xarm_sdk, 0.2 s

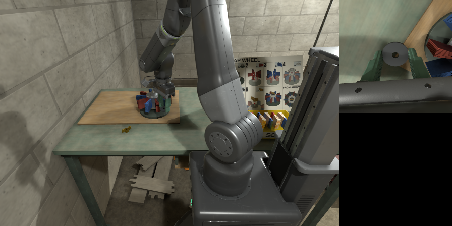R 274 -334 119, 1 0 -100, 59 -81 0, 42. Base. Camera 214 399 558, 4 -84 -54, -100 -3 -3
arm.set_servo_cartesian([274.4, -334.4, 118.9, 179.8, -0.3, 36.2])
arm.set_gripper_position(324)
base.move(0.0, 0.0, 0.0)

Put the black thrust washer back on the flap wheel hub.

arm.set_servo_cartesian([295.3, -379.7, 143.4, 179.9, -0.2, 36.2])
arm.set_gripper_position(230)
